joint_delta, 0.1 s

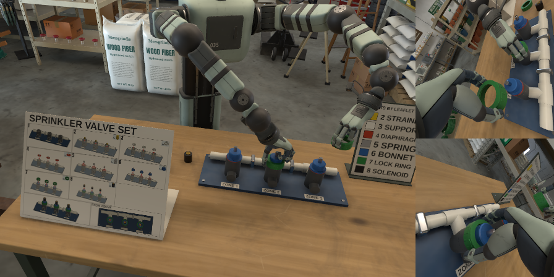R joints 100 3 39 65 2 -33 -86, 551 33 94, 0 0 -100, 4 100 0, 66, tips 13 0 105, 20 79 105, 5 79 105, -8 34 55. L joints 106 28 53 55 32 -47 -107, 634 194 199, 1 0 -100, -36 93 -1, 54, tips 13 -6 105, 20 -73 105, 5 -72 105, -8 -35 50. Torso joints 800. Base. Camera 1171 -449 707, -76 30 -58, 33 94 4

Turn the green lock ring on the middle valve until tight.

R445434455315437269391491t500503500i499496500m500496500r500500500 L500501500501500500500485t500494500i499502500m501505499r500500500 B500500500
